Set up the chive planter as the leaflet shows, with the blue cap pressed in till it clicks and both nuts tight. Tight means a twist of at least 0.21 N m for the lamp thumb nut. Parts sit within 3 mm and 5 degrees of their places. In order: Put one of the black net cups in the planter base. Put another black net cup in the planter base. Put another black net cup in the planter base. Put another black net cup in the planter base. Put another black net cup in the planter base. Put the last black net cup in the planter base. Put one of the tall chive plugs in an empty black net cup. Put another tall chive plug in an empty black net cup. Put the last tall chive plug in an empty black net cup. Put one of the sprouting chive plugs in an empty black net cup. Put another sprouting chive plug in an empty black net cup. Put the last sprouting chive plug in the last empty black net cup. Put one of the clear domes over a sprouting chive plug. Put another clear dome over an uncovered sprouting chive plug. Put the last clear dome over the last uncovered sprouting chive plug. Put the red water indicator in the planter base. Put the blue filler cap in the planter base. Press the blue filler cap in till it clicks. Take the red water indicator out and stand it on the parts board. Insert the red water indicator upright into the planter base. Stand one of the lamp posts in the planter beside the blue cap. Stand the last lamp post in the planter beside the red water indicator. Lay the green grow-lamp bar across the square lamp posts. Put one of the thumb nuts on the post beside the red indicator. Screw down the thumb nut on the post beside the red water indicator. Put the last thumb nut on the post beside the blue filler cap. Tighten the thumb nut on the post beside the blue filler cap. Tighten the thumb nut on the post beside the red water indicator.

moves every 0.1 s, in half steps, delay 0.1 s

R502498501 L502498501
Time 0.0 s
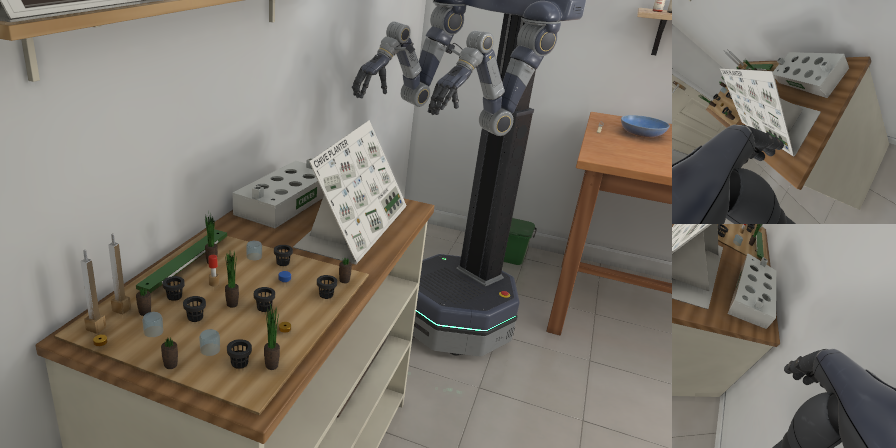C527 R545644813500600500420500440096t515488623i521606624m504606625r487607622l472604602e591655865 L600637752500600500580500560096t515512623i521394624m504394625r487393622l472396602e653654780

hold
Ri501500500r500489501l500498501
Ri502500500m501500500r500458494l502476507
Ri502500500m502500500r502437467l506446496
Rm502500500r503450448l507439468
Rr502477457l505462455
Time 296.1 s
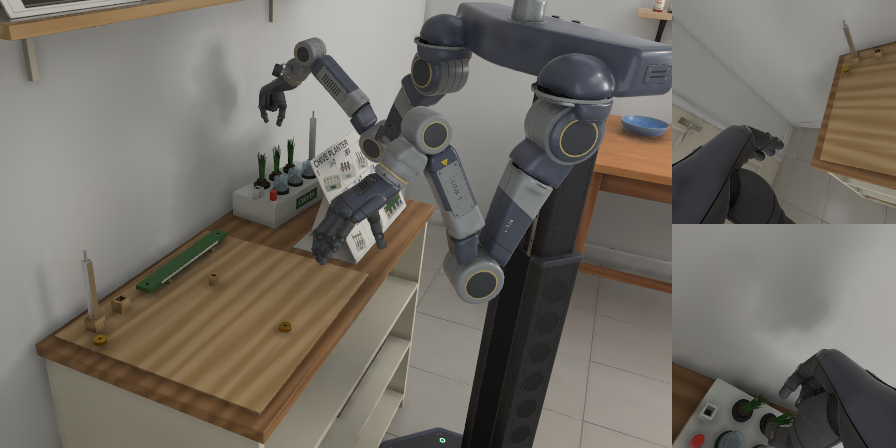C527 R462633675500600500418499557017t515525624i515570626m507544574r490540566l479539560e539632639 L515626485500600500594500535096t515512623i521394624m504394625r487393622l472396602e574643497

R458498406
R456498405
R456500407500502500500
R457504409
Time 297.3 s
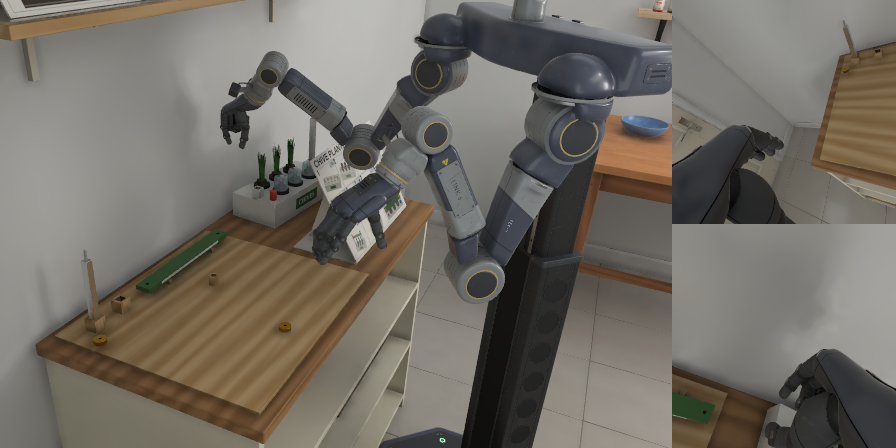C527 R444635638499600500420499560017t515525624i515570626m507544574r490540566l479539560e528631629 L516626485500600500594500535096t515512623i521394624m504394625r487393622l472396602e574643496

B518516525
B527525537
B529527540
B524522533
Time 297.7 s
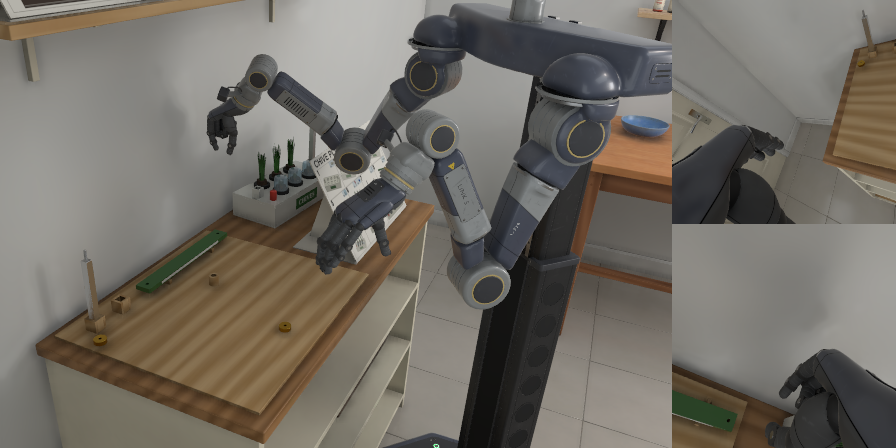C527 R433635615499600500415499553017t515525624i515570626m507544574r490540566l479539560e515631609 L517626468500600499590501543096t515512623i521394624m504394625r487393622l472396602e575643481

B513512518
R510498523497500501500 B508507511
R514498533 B515511520
B526518533
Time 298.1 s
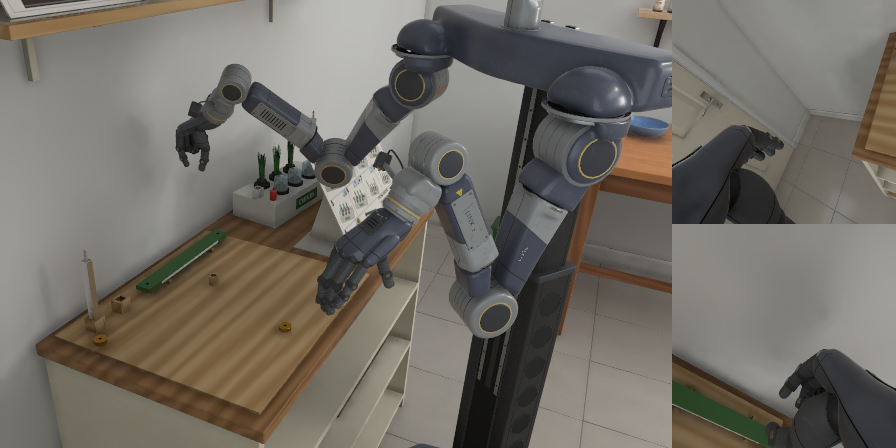C527 R426635595499600500412499547017t515525624i515570626m507544574r490540566l479539560e509632596 L519626454500600500587500548096t515512623i521394624m504394625r487393622l472396602e575643473

B532523540
B530522537
B520514524
hold
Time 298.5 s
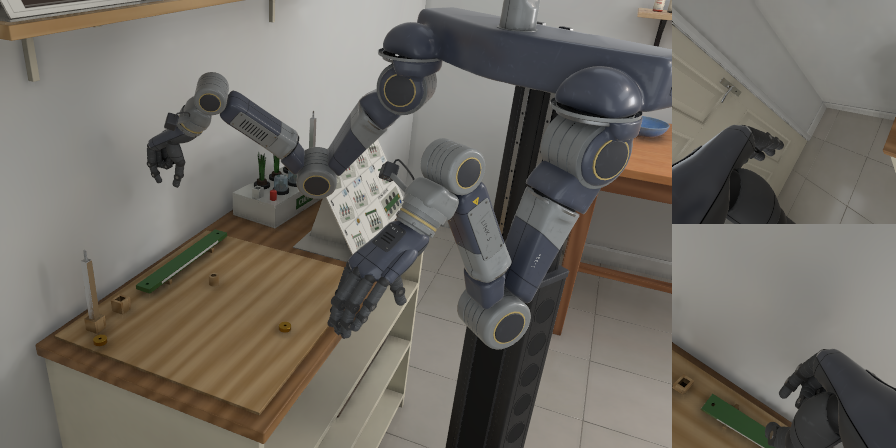C527 R413636559500600501407500537017t515525624i515570626m507544574r490540566l479539560e496631573 L521628429500600501581499558096t515512623i521394624m504394625r487393622l472396602e576643458

hold
hold
hold
hold
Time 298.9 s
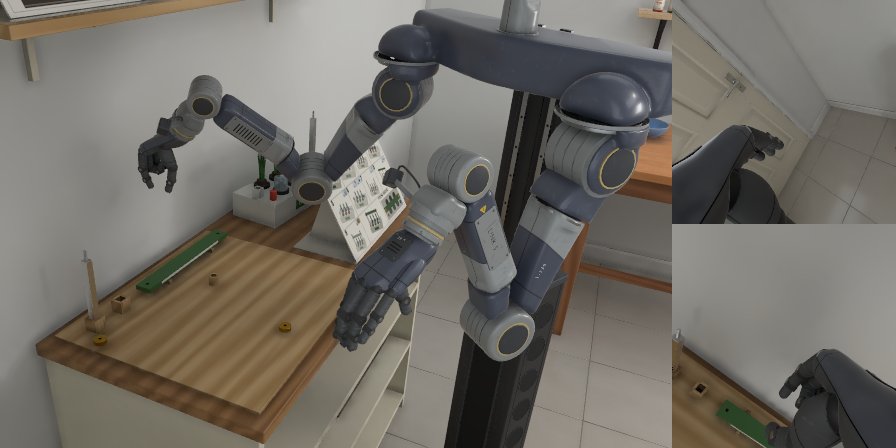C527 R415635564499600499407500537017t515525624i515570626m507544574r490540566l479539560e497632574 L523625434499600499582501558096t515512623i521394624m504394625r487393622l472396602e576643458

hold
hold
hold
hold
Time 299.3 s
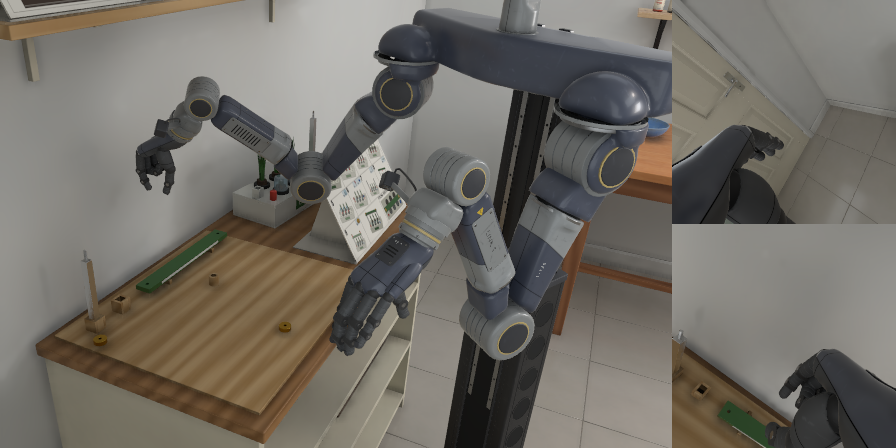C527 R413636559500600500407500537017t515525624i515570626m507544574r490540566l479539560e497631573 L522627429500600501581499558096t515512623i521394624m504394625r487393622l472396602e576643458

hold
R480500476
R454502443
R439506423
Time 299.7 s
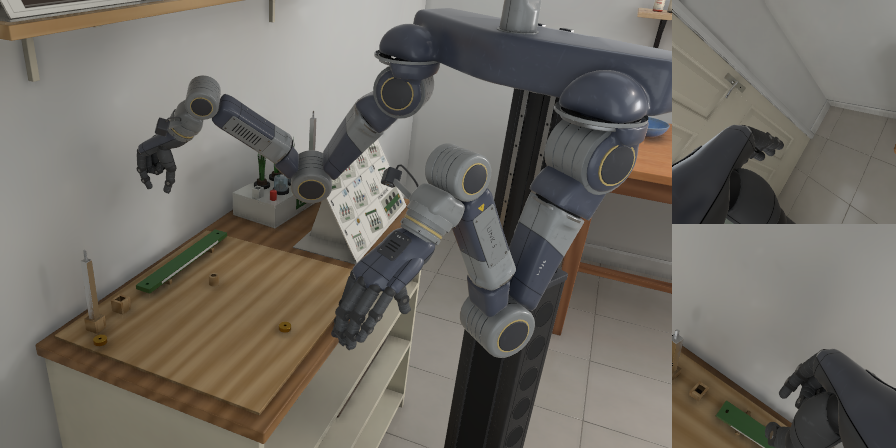C527 R410636558500600499407500537017t515525624i515570626m507544574r490540566l479539560e493629571 L522626432500600499581500558096t515512623i521394624m504394625r487393622l472396602e576643458

R435510419500502500500 L500502493
R435516422
R437522426499502502500
R439534430
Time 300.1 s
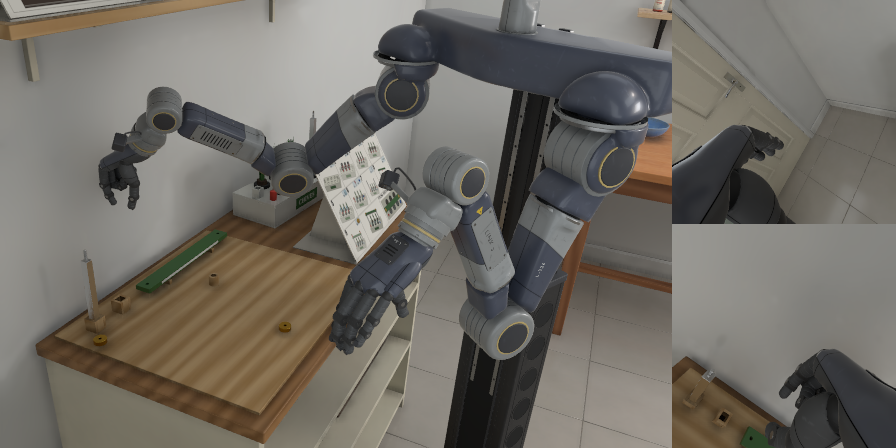C527 R395639540501600500407501538017t515525624i515570626m507544574r490540566l479539560e482620561 L522627431500600500581500558096t515512623i521394624m504394625r487393622l472396602e576643458

R446544435500502503500e469460454
R463548452
R480546473
R494528488
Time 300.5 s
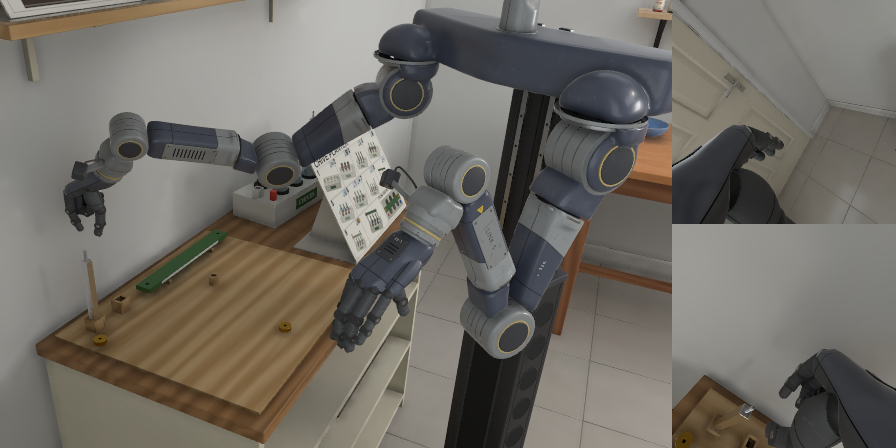C527 R384649528501600500408501539017t515525624i515570626m507544574r490540566l479539560e478615553 L522627431500600500581500558096t515512623i521394624m504394625r487393622l472396602e576643458

R501506498499500502500
hold
L504498501
R504500498
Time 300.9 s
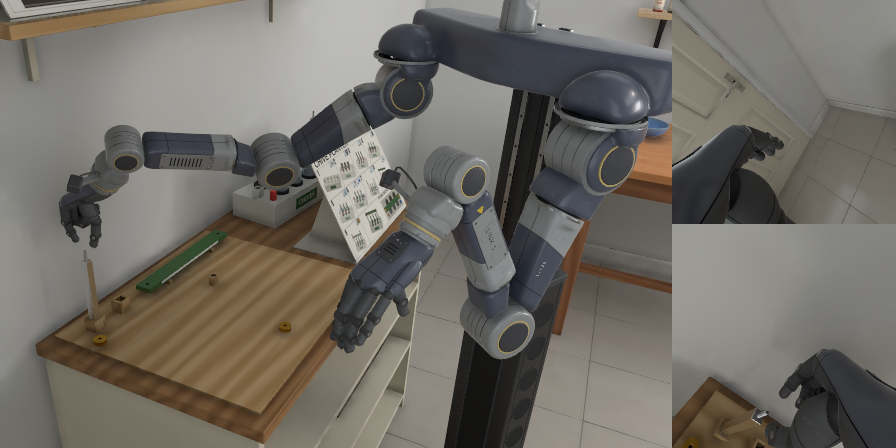C527 R384652527500600500408500539017t515525624i515570626m507544574r490540566l479539560e478615553 L522627431500600500581500558096t515512623i521394624m504394625r487393622l472396602e576643458

R502516494
R503534492500502500500
R503542495
R504542498
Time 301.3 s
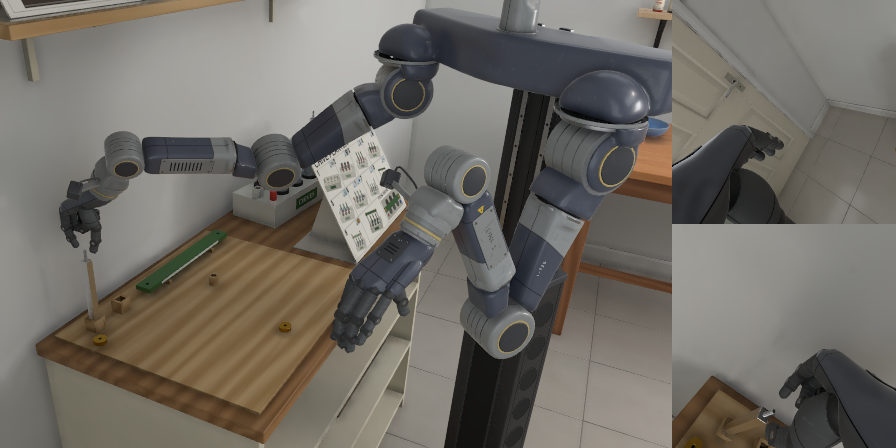C527 R384657526500600500408500540017t515525624i515570626m507544574r490540566l479539560e479616551 L522627431500600500581500558096t515512623i521394624m504394625r487393622l472396602e576643458

R504538501
R504532501
R503516500
hold
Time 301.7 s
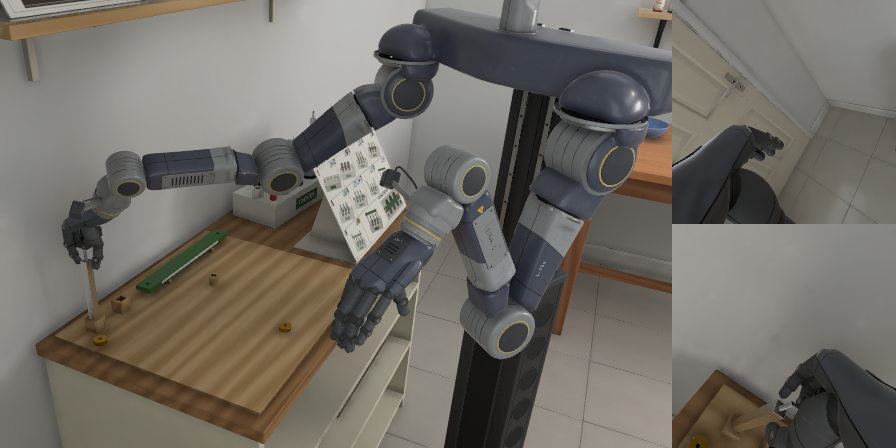C527 R384665526500600500408500540017t515525624i515570626m507544574r490540566l479539560e480617551 L522626431500600500581500558096t515512623i521394624m504394625r487393622l472396602e576643458

hold
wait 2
Rt500504500i500495500
Rt500505500
Ri500494500
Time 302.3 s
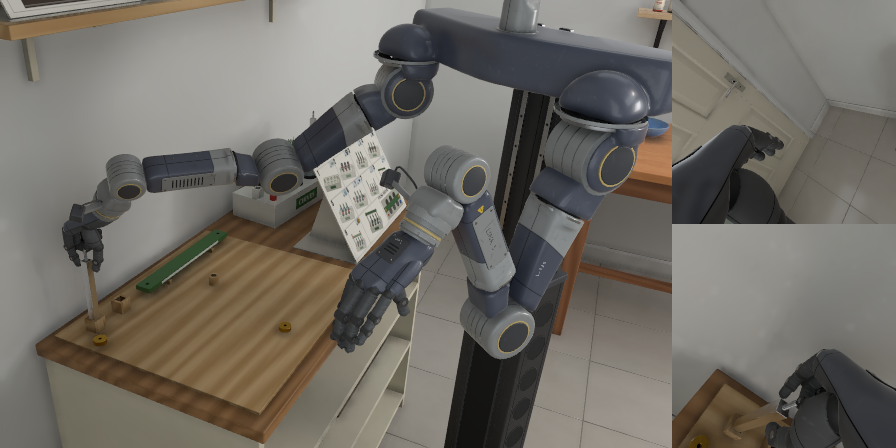C527 R383665526500600500408500540014t515526624i515567626m507544574r490540566l479539560e480617551 L522626431500600500581500558096t515512623i521394624m504394625r487393622l472396602e576643458

Rt500504500i500494500
Rt500504500i500494500
Rt500504500i501494500
Rt500504500i501494500
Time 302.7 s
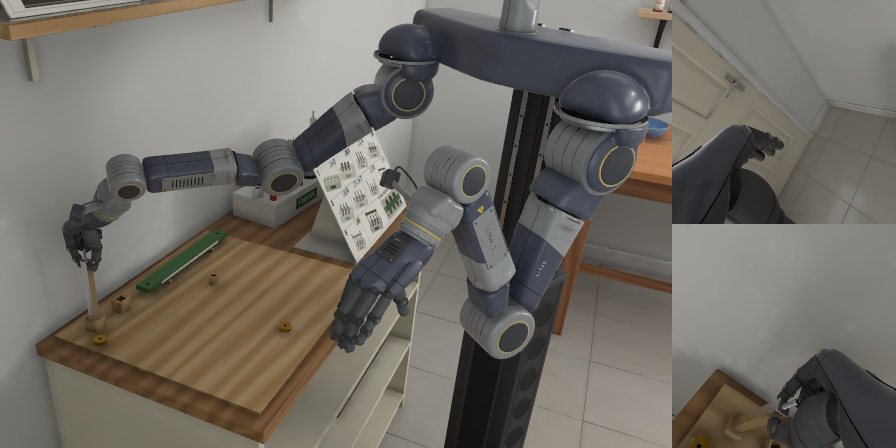C527 R383665526500600500408500540006t515531624i515561626m507544574r490540566l479539560e480617551 L522626431500600500581500558096t515512623i521394624m504394625r487393622l472396602e576643458

Rt500503499i501496499
Rt500509497i501491496m500500498r500500498l500500498
Rt501514495i502487494m500500497r500500497
R503496500t501515495i502486495m500500497l501500497
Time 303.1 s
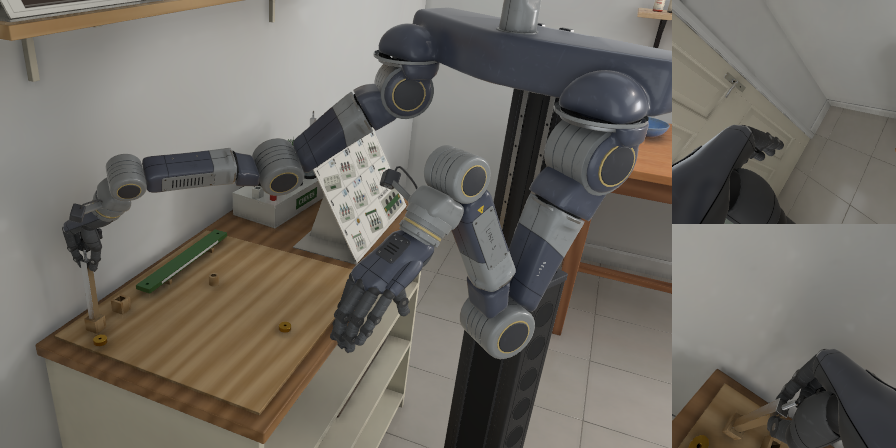C527 R383665526500600500408500540004t515532624i516558625m507544573r490540565l479539559e480617551 L522626431500600500581500558096t515512623i521394624m504394625r487393622l472396602e576643458

R503484500m500500497r500500497l501501497
R504466501t502514496m500500497r500500497
R504450501m500500497r500500497l500500498
R505442503m500500497r500500497l500500498
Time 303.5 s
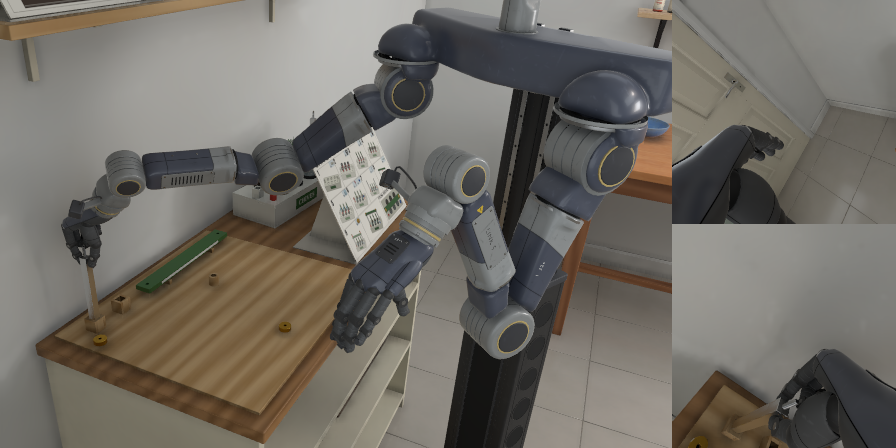C527 R383661526500600500408500540004t515533624i516558625m507544569r490540562l479540555e479616551 L522626431500600500581500558096t515512623i521394624m504394625r487393622l472396602e576643458

R513440516
R522442535500502500500m500500497r500501497l500501498
R532450559e510516544
R541458578m500500497r500501498l500501498
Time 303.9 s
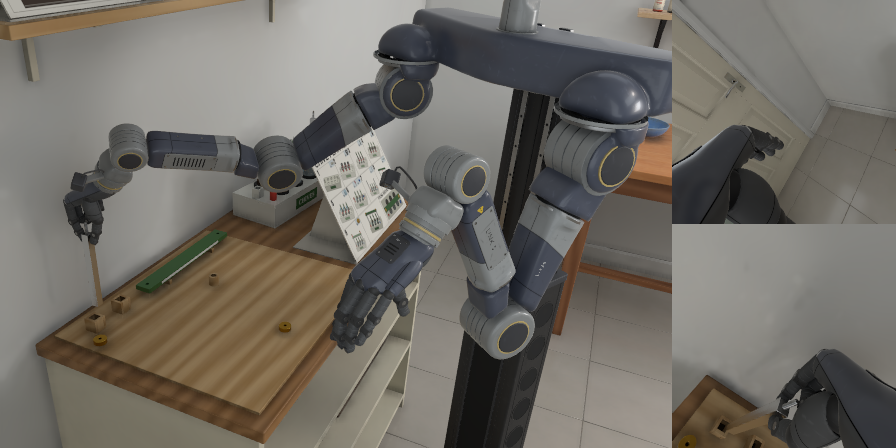C527 R386648532499600500409500540004t515533624i516558626m507544566r490541558l479540553e480618558 L522627431500600500581500558096t515512623i521394624m504394625r487393622l472396602e576643458

R548466588500502500500
R548470591
R548476591501502498500m500501499r500501499l500501499
R548480591
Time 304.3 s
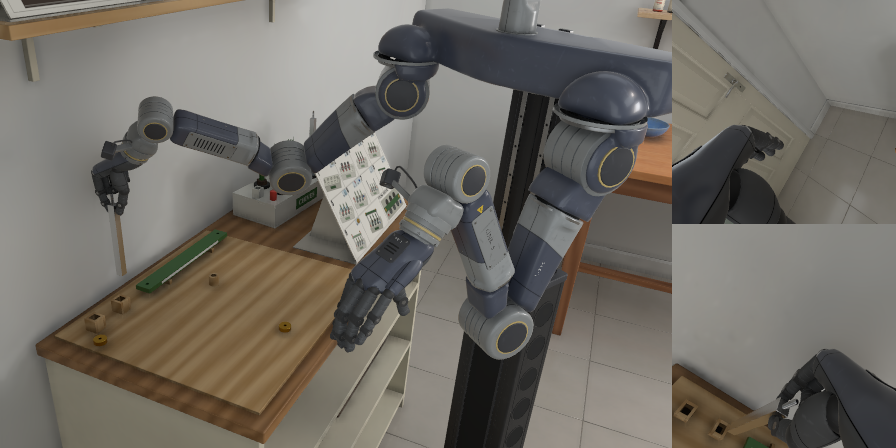C527 R396641551499600499409499542004t515533624i516558626m507544564r490541557l478541551e488625568 L522626431500600500581500558096t515512623i521394624m504394625r487393622l472396602e576643458

R548482591501502498500
R550484592e534516541
R550486592500504500500e535514540
R550488592
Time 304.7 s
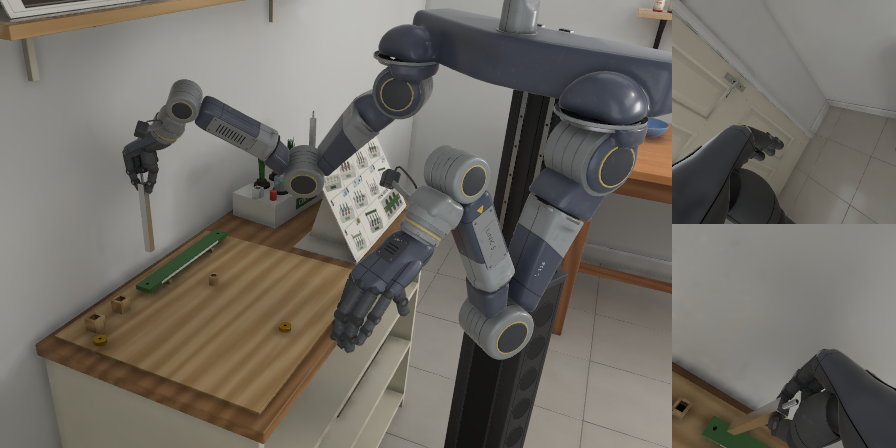C527 R406638572499600500410499543004t515533624i516558626m507545563r490542556l478542551e496629577 L522626431500600500581500558096t515512623i521394624m504394625r487393622l472396602e576643458

R548490591
R548490591501502498500
R547492592
R550494592500502500500
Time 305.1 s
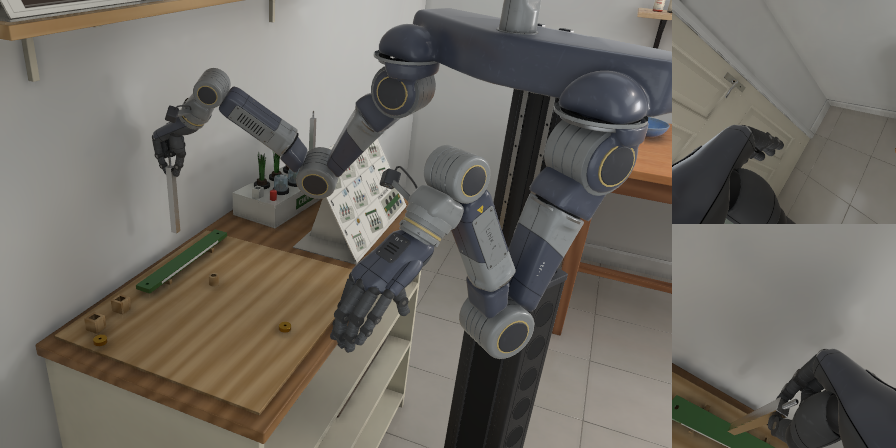C527 R417636592500600500410500545004t515533624i516558626m507545563r490542556l478542551e503632583 L522626431500600500581500558096t515512623i521394624m504394625r487393622l472396602e576643458

R550494592500504500500
R550494592e528500530
R550496592
R549498594500502500500
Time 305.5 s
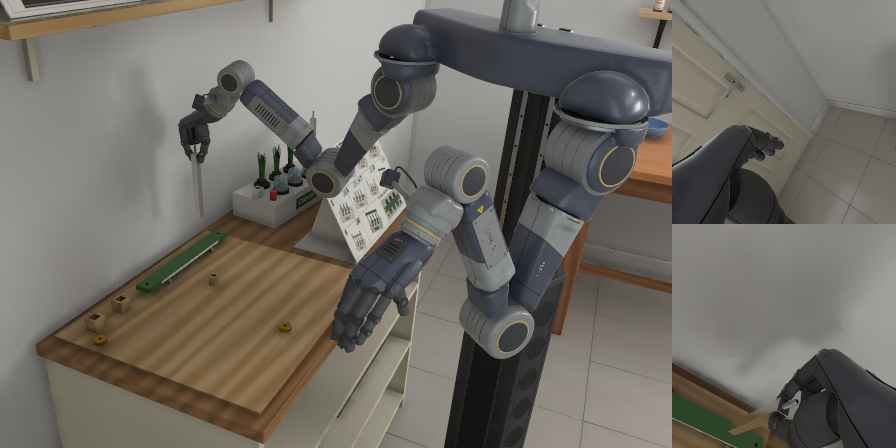C527 R427635613500600500411500546004t515533624i516558626m507545563r490542556l478542551e510633589 L522626431500600500581500558096t515512623i521394624m504394625r487393622l472396602e576643458

R547498592500504500500
R548496591
R550498592500502500500
R549498594
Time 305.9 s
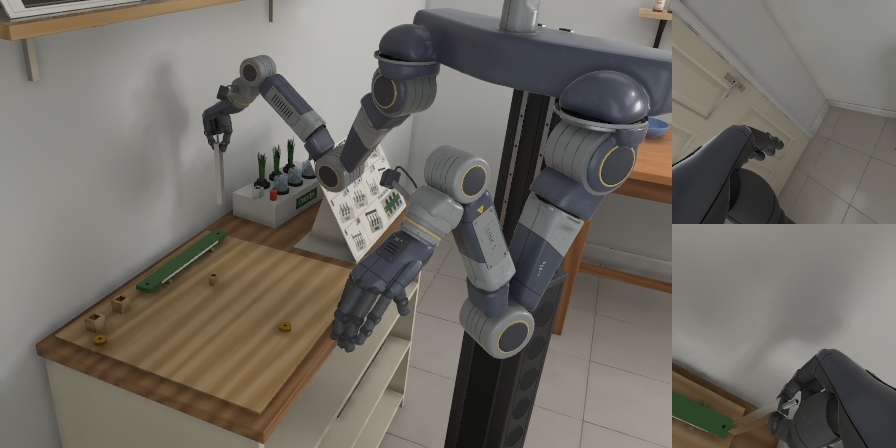C527 R437635634500600500412500548004t515533624i516558626m507545563r490542556l478542551e514632594 L522626431500600500581500558096t515512623i521394624m504394625r487393622l472396602e576643458

R550498592500502500500e502486518
R550496592502504501500e491486513
R548500591e485482514
R547502590e488478521
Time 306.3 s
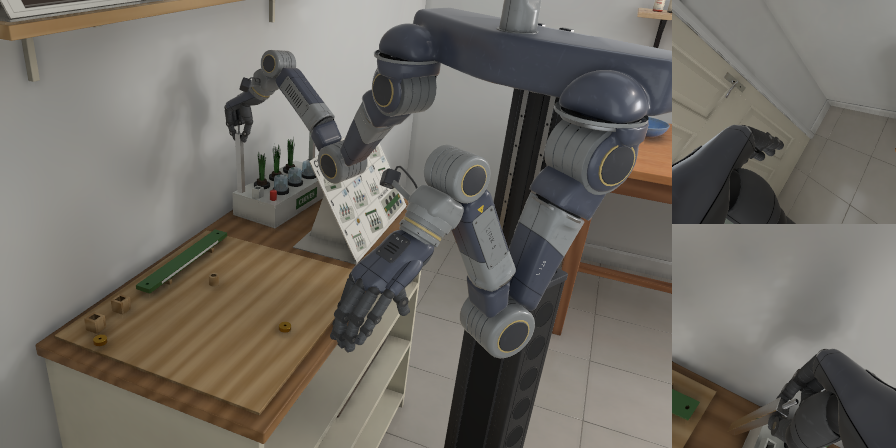C527 R448636655500600500413500549004t515533624i516558626m507545563r490542556l478542551e513628598 L522626431500600500581500558096t515512623i521394624m504394625r487393622l472396602e576643458

R542508576500502500500e494478523
R536512560e492484514
R521508532e492490504
hold
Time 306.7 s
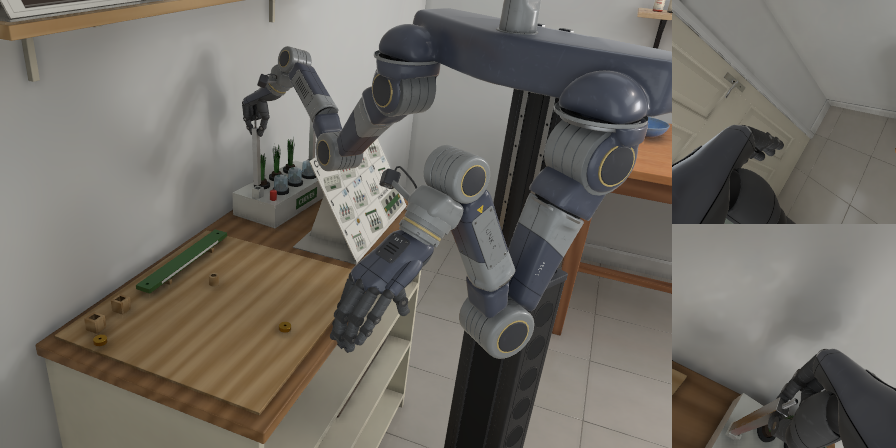C527 R456638670500600499413500550004t515533624i516558626m507545563r490542556l478542551e511624602 L522626431500600500581500558096t515512623i521394624m504394625r487393622l472396602e576643458

R503496500
hold
R503498500503502500500
R500498500508502503500t503514496r499501499
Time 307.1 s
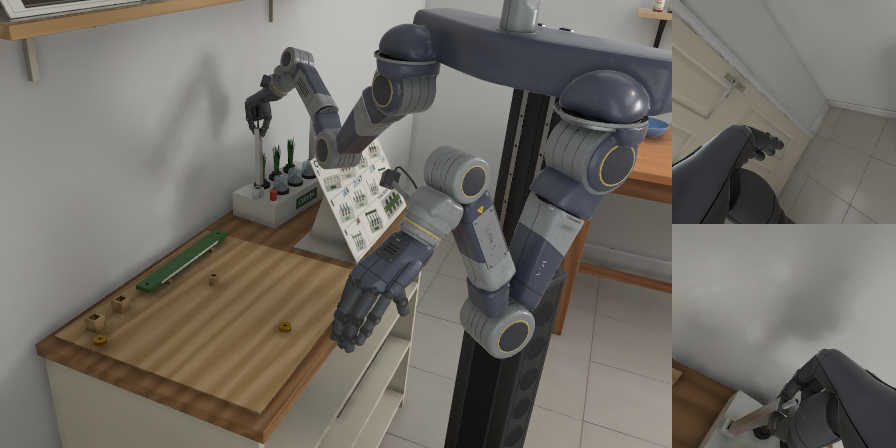C527 R456638671500600500414500550004t515533624i516558626m507545563r490542556l478542551e511624601 L522627431500600500581500558096t515512623i521394624m504394625r487393622l472396602e576643458

R499498502513502506500
R500498500508500506500
hold
hold
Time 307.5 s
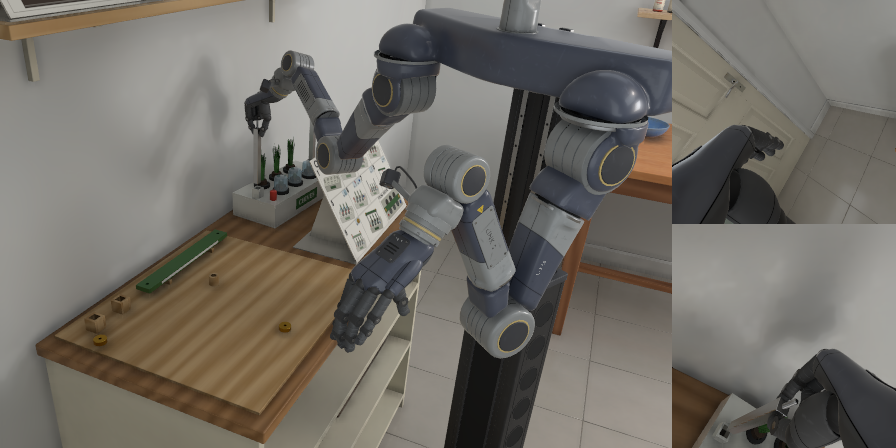C527 R455638671497600506414494551004t516533624i516559626m507545563r490543556l478542551e512627599 L522626431500600500581500558096t515512623i521394624m504394625r487393622l472396602e576643458

hold
hold
hold
R504498498
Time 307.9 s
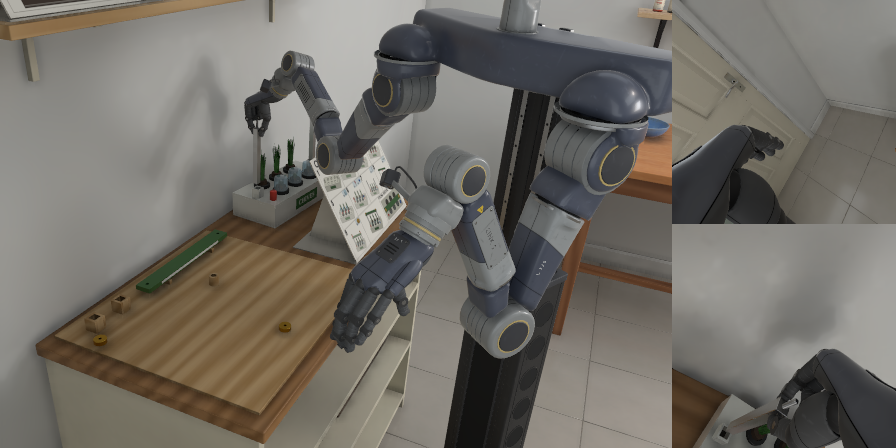C527 R455638671497600506414494551004t516533624i516559626m507545563r490543556l478542551e512627599 L522626431500600500581500558096t515512623i521394624m504394625r487393622l472396602e576643458

hold
hold
hold
R503506500503496502500
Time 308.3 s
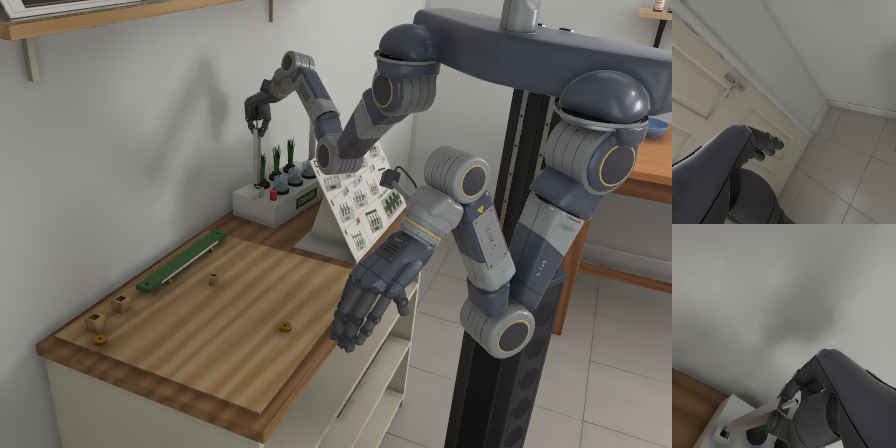C527 R455638671497600506414494551004t516533624i516559626m507545563r490543556l478542551e512627599 L522626431500600500581500558096t515512623i521394624m504394625r487393622l472396602e576643458

R503512500508492503500
R506512499506492502500
R504508501502496501500
R503508500
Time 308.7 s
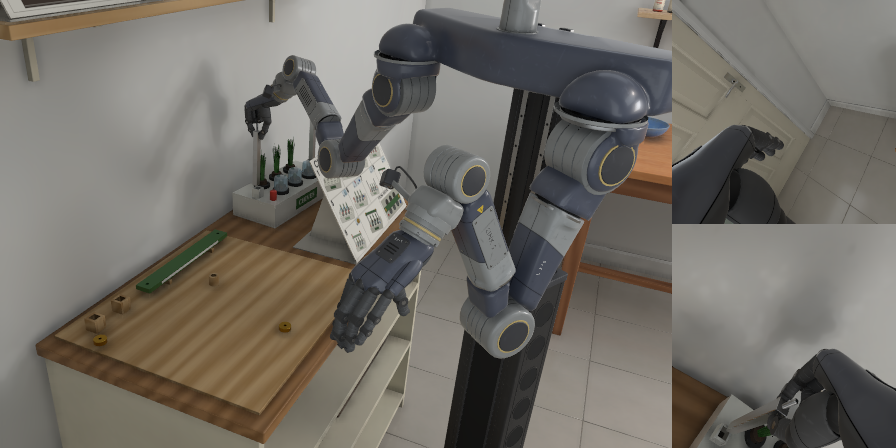C527 R455641671495599509412491546004t516533624i516559626m507545563r490543556l478542551e514629598 L522626431500600500581500558096t515512623i521394624m504394625r487393622l472396602e576643458

R503508500
hold
R504504498
Rt500514496
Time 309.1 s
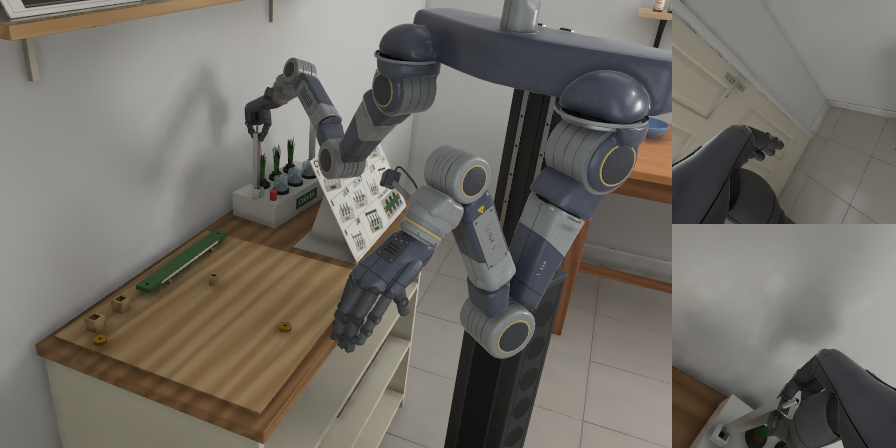C527 R455642671495599509412491546004t516533624i516559626m507545563r490543556l478542551e514629597 L522626431500600500581500558096t515512623i521394624m504394625r487393622l472396602e576643458

R503504500
R503502500
R503486500
R503470500
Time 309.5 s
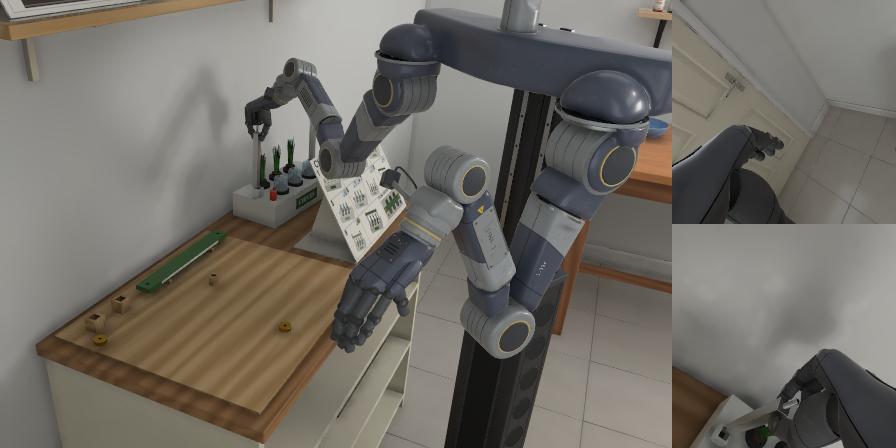C527 R455642671495599509412491546004t515533624i516559626m507545563r490543556l478542551e513628598 L522627431500600500581500558096t515512623i521394624m504394625r487393622l472396602e576643458

R503472500
hold
hold
hold
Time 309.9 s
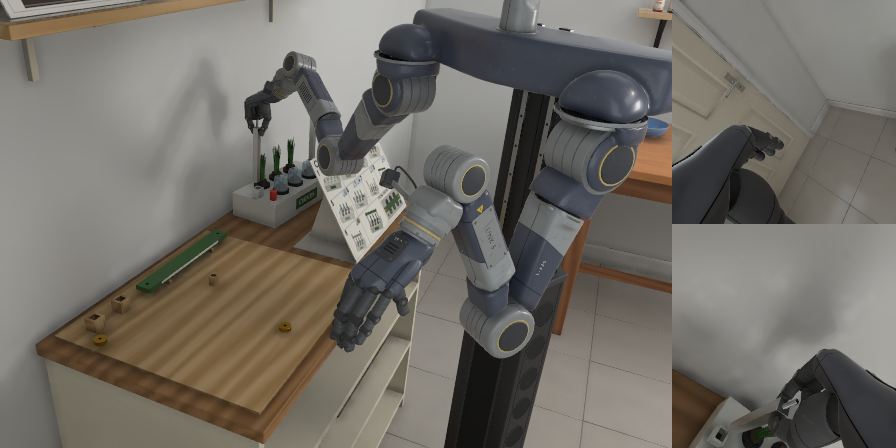C527 R455638671495599509412491546004t515533624i516559626m507545563r490543556l478542551e513627599 L522626431500600500581500558096t515512623i521394624m504394625r487393622l472396602e576643458

R506506499503502502500
R507514497507502505500
R507514497
R504510498503500502500
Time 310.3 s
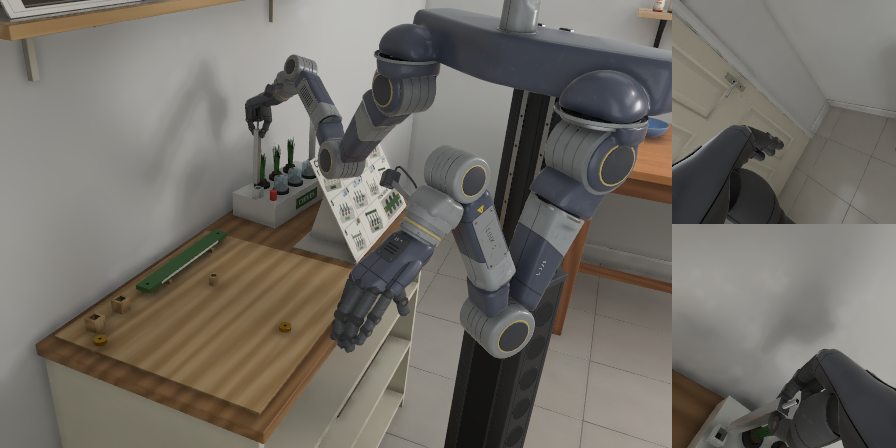C527 R455640671493599512412489547004t515533624i516559626m507545563r490543556l478542551e514630596 L522626431500600500581500558096t515512623i521394624m504394625r487393622l472396602e576643458

R504508498
R504508498
R503504500
hold
